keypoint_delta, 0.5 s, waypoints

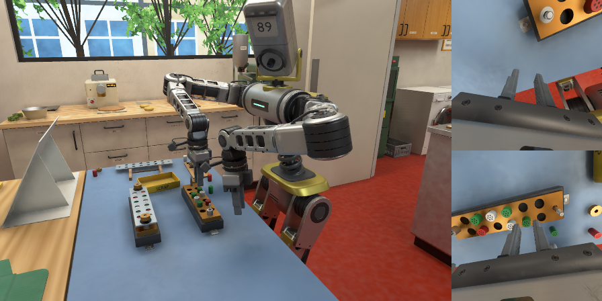R -99 426 963, 0 100 -1, -36 1 93, 24. L 35 428 775, 10 99 -3, 28 1 96, 30. Base. Camera 513, 0 31 95, 100 1 0

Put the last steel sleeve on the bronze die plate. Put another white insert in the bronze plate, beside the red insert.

R458475617519500515481500487 L456499634500500501500500501
